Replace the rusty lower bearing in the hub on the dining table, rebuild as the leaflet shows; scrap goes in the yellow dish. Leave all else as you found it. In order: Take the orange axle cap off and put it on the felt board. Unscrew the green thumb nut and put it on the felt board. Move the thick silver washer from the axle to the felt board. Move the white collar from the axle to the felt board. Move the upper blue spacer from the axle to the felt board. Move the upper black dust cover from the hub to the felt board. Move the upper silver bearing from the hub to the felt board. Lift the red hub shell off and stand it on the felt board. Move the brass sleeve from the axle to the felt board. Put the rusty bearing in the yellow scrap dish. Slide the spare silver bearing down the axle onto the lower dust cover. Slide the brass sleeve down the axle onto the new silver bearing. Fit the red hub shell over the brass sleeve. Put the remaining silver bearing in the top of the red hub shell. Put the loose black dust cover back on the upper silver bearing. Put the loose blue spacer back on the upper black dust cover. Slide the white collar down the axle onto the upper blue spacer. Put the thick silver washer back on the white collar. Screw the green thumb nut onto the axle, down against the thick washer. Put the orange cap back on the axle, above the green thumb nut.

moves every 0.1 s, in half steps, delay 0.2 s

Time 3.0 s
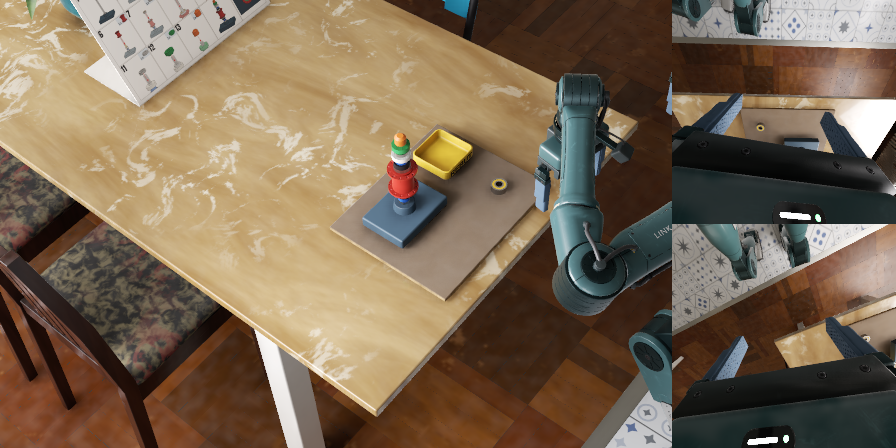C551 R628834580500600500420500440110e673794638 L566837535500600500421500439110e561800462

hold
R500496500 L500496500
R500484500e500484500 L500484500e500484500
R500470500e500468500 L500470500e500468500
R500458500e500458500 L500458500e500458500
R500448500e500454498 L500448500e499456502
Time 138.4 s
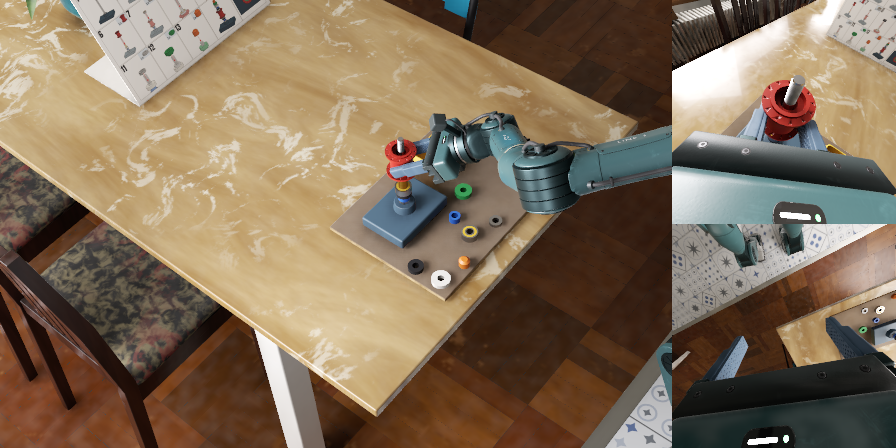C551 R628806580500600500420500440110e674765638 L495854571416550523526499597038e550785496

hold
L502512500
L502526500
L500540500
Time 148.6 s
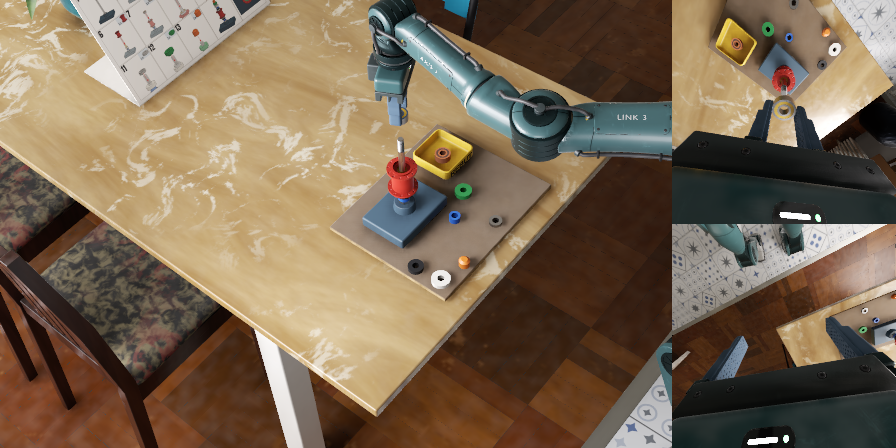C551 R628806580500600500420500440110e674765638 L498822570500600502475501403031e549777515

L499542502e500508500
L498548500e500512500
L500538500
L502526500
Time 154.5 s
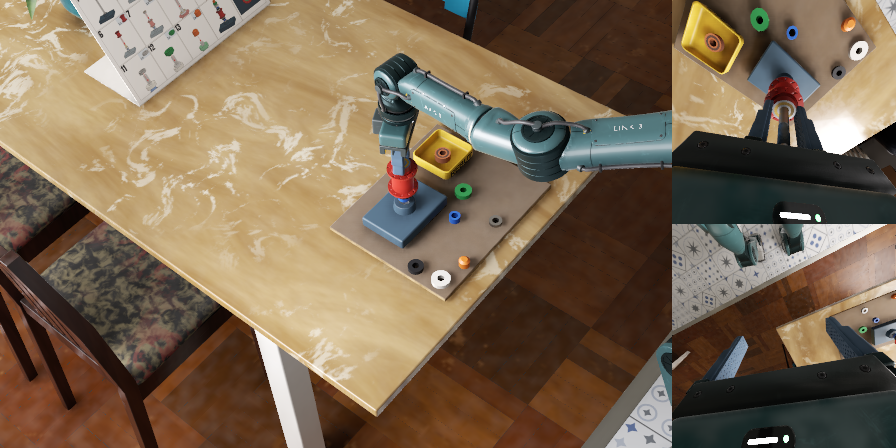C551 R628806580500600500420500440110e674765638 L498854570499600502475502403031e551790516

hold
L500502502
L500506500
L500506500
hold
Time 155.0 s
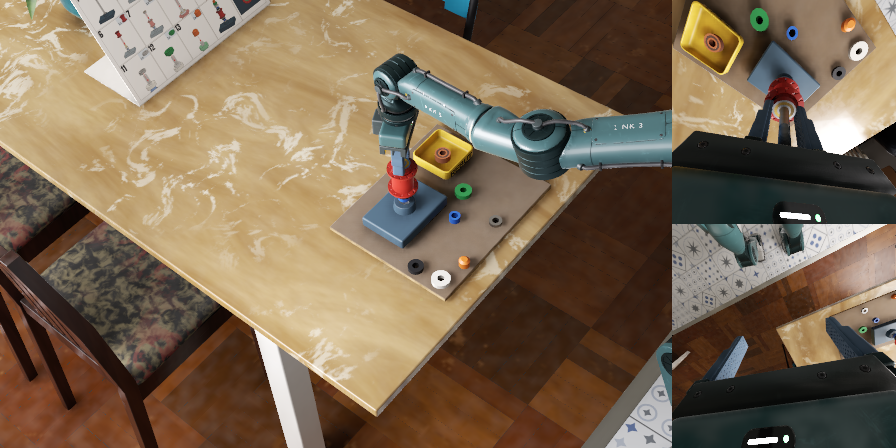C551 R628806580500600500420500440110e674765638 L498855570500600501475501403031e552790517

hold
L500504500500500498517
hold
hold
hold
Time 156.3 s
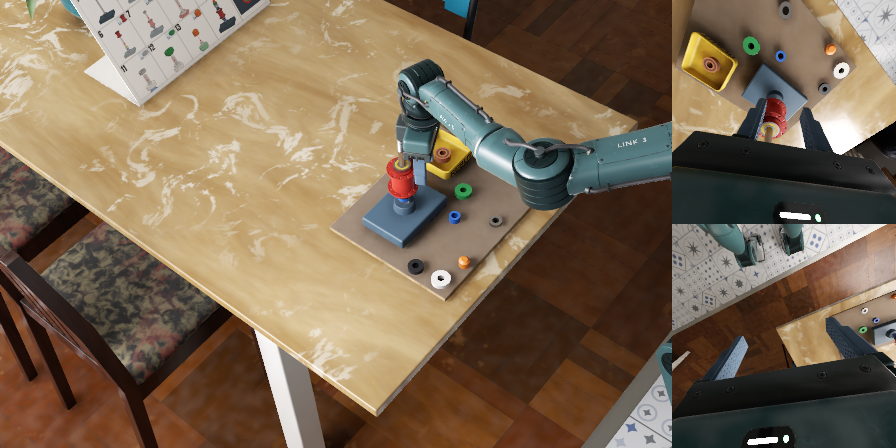C551 R628806580500600500420500440110e674765638 L509853562499600501475501403048e550789499

L476562438500500500500
L470572446
L470576456
L476580469
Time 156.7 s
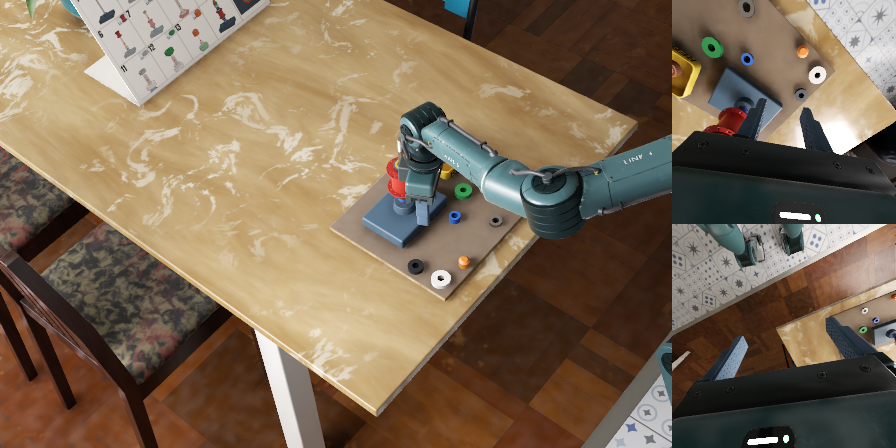C551 R628806580500600500420500440110e674765638 L507863547499600501475501403048e552790488

L484574479
L491560488
L497540495
L500520500
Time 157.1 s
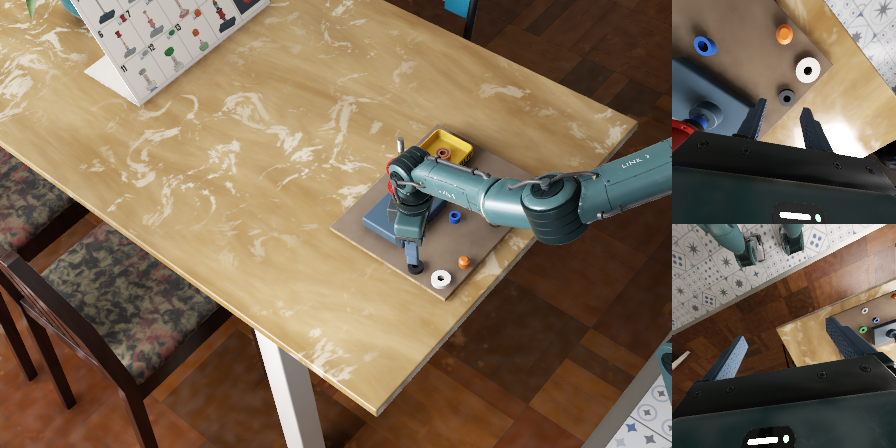C551 R628806580500600500420500440110e674765638 L502880539500600501475501403048e553796491

L500508500
L498502500
hold
hold
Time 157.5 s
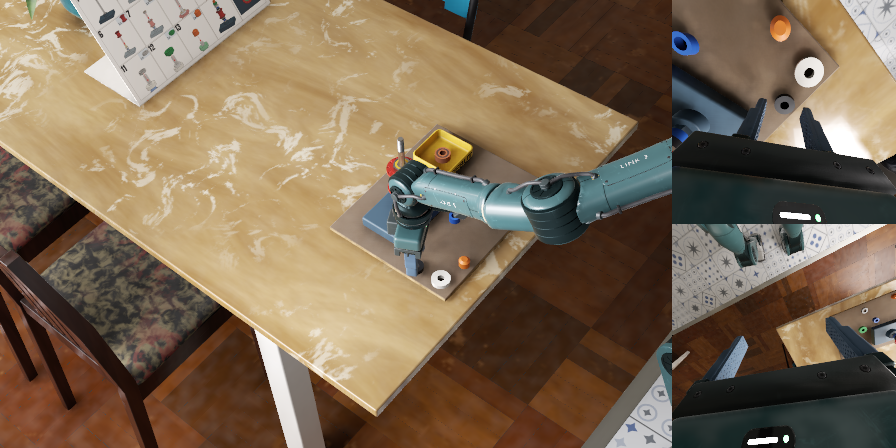C551 R628806580500600500420500440110e674765638 L501886538499600501475501403048e554799494

hold
L500512500
L500524498
L500522500
L500512500
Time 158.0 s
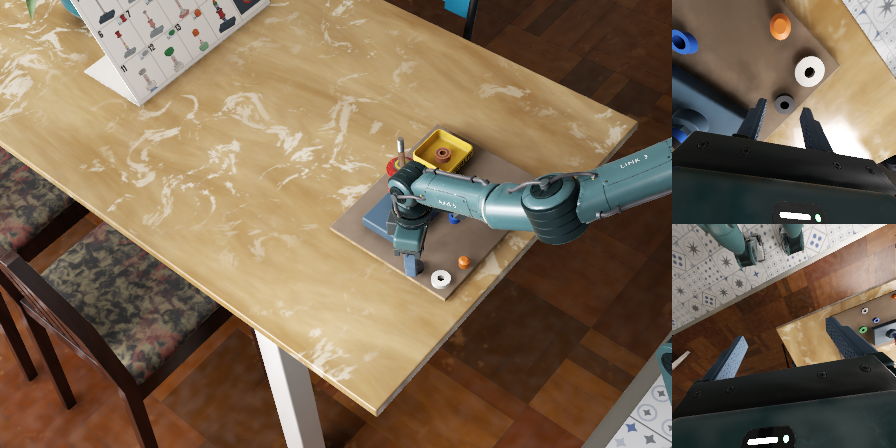C551 R628806580500600500420500440110e674765638 L501887538499600501475501403048e554800494

L500504500
hold
hold
L500500500500500500460
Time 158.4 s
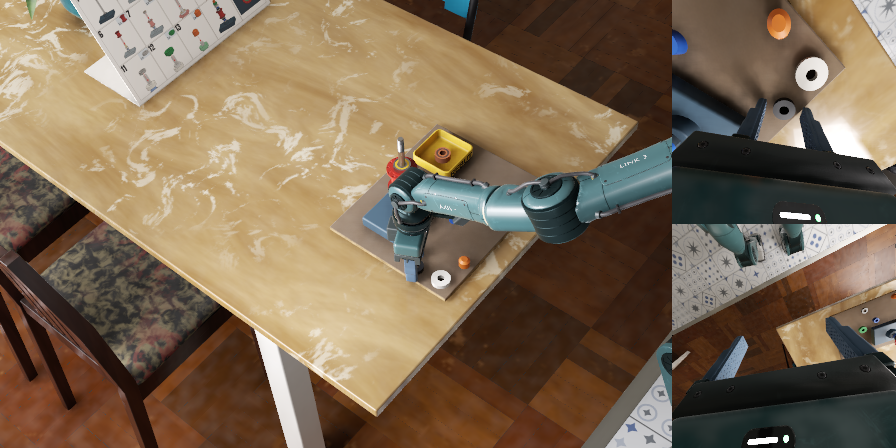C551 R628806580500600500420500440110e674765638 L501890538499600501475501403048e554802496

L500500500500500500460
L500500500500500500460
L500500500500500500466
hold
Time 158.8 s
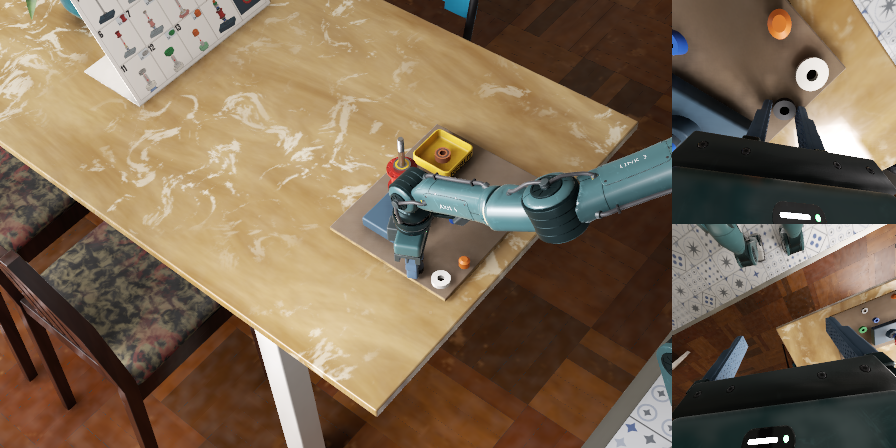C551 R628806580500600500420500440110e674765638 L501890538499600501475501403029e554802496

hold
L500498500
L500488500
L500472500
L500448500
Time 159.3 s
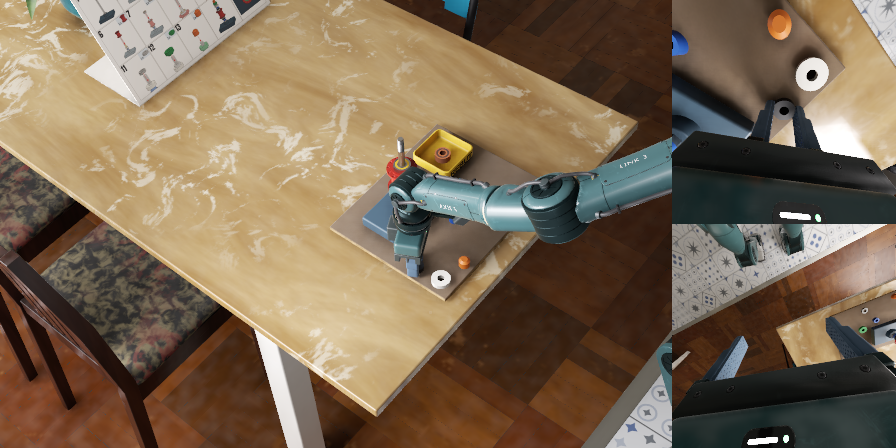C551 R628806580500600500420500440110e674765638 L501890538499600501475501403027e554802496

L500428500e489458472
L500410502
L501398506
L500392508
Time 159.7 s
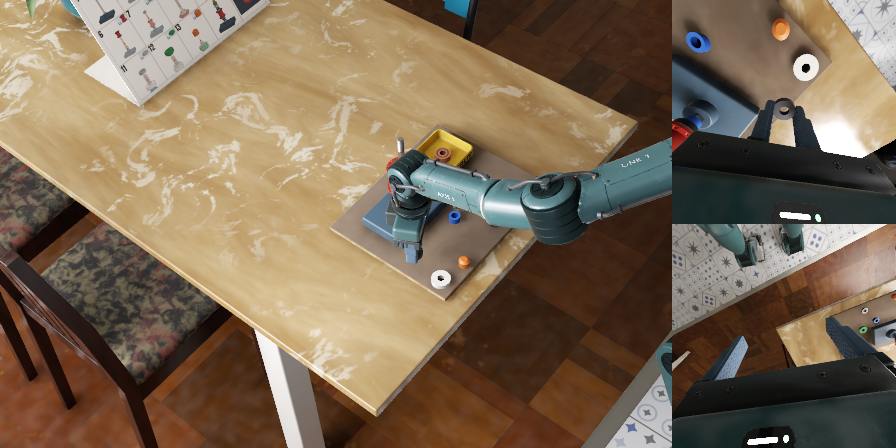C551 R628806580500600500420500440110e674765638 L501877538499600501475501403027e553796491

L499392513
L499394519
L496396526
L495400536
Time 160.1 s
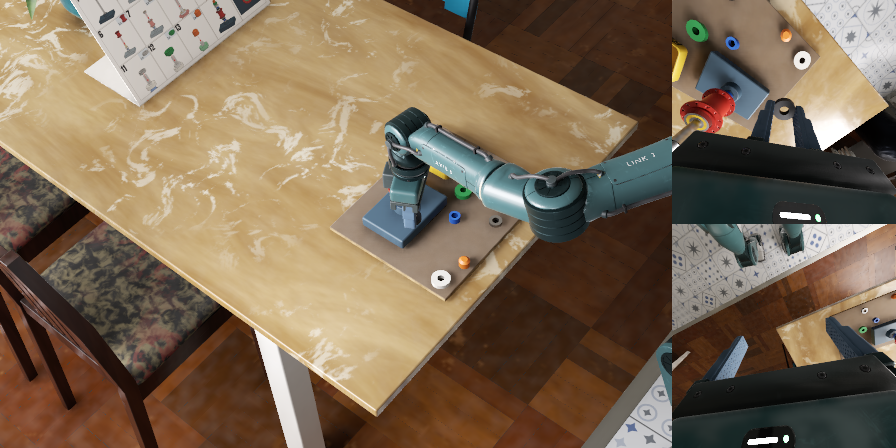C551 R628806580500600500420500440110e674765638 L501853541499600502475501403027e552787485

L494406551
L493420568e486478567
L492438581e488478583
L490462583e494484588
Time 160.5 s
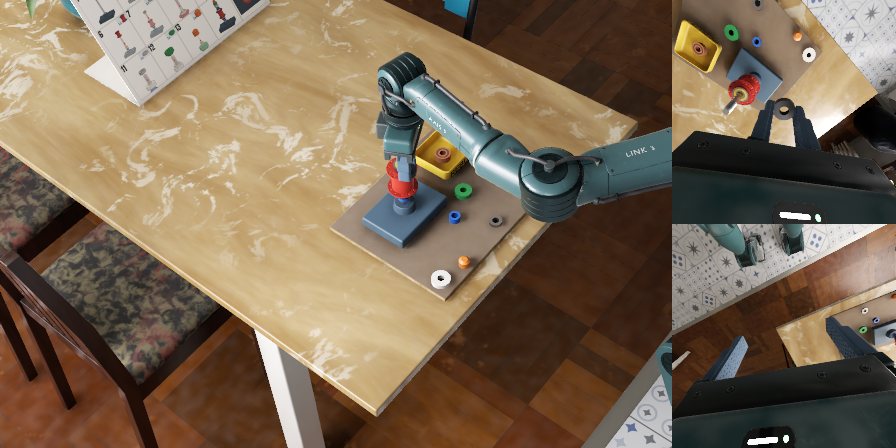C551 R628806580500600500420500440110e674765638 L500832550500600502475502403027e550782491

L491482577
L492496558
L495500536
L498502517
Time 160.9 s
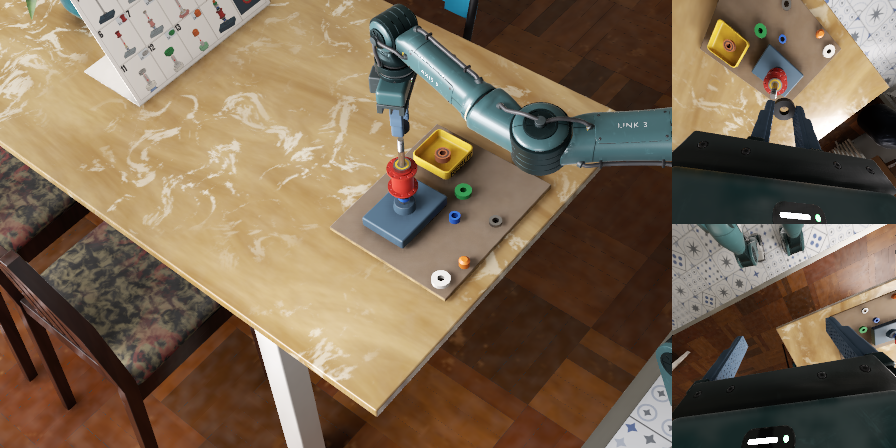C551 R628806580500600500420500440110e674765638 L498824567500600501475501403027e549779509

hold
hold
hold
hold
hold
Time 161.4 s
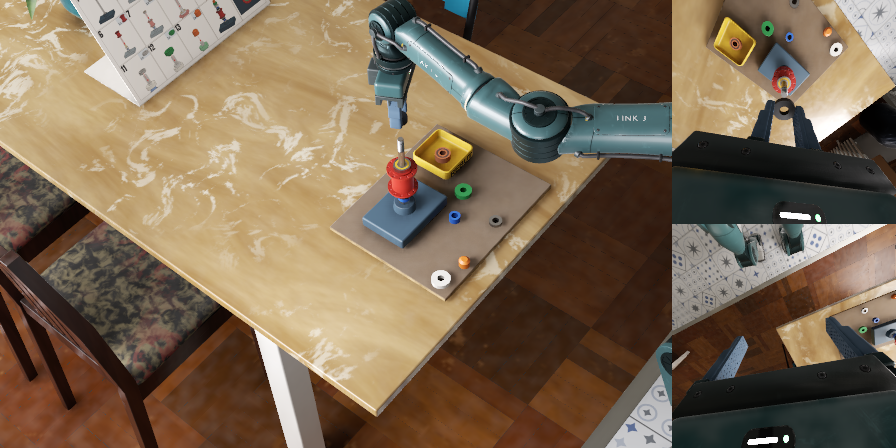C551 R628806580500600500420500440110e674765638 L498825570500600501475501403027e549778515

hold
L500512500
L500524500
L498538500
L499544502
L500536500
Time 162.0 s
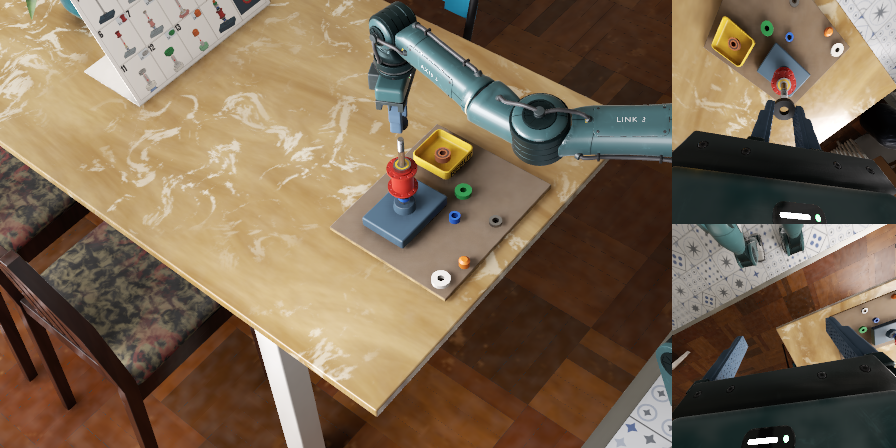C551 R628806580500600500420500440110e674765638 L498828570500600501475501403027e549779515

L500524500
L500522500
L500528500
L500546500
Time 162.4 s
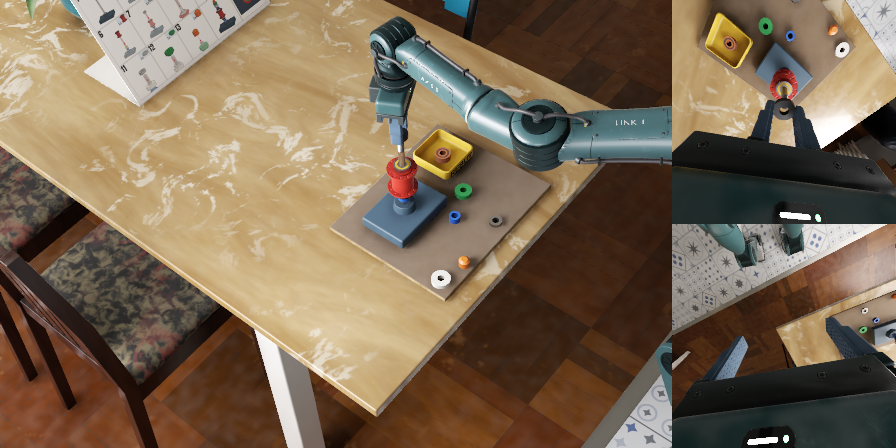C551 R628806580500600500420500440110e674765638 L498836570500600501475501403027e550783515

L500564500
L500566500
L500558502
L498536500
